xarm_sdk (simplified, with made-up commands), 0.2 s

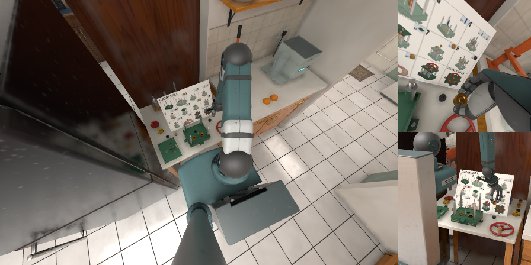R 506 -158 147, -11 6 -99, 92 -38 -12, 25, tips 15 25 124, 24 64 126, 6 65 125. Base. Camera -2 151 1006, 41 -15 -90, -35 -94 0
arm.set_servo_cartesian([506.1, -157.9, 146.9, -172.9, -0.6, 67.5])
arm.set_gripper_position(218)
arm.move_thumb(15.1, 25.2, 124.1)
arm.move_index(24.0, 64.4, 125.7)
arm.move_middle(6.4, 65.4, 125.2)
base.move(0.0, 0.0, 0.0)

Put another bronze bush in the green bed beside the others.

arm.set_servo_cartesian([492.0, -121.4, 187.0, -171.9, -1.1, 70.3])
arm.set_gripper_position(89)
arm.move_thumb(17.0, 41.1, 120.0)
arm.move_index(23.0, 54.3, 122.7)
arm.move_middle(6.2, 59.0, 122.9)
